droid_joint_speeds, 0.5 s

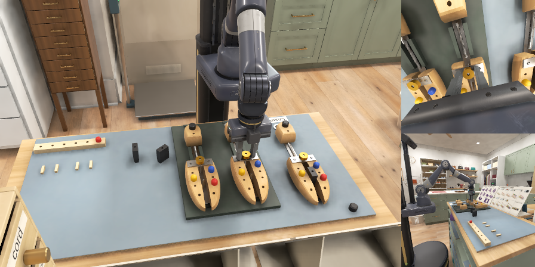R joints 20 49 67 0 64 167, 574 -184 79, 0 0 -100, 11 99 0, 31. Torso joints 541. Base. Camera 1218 -551 766, -72 25 -64, 32 95 1

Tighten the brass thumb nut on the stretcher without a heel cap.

[0.00, 0.00, -0.01, -0.01, 0.01, -1.85, 0.72, 0.000, 0.000, 0.000, 0.000]
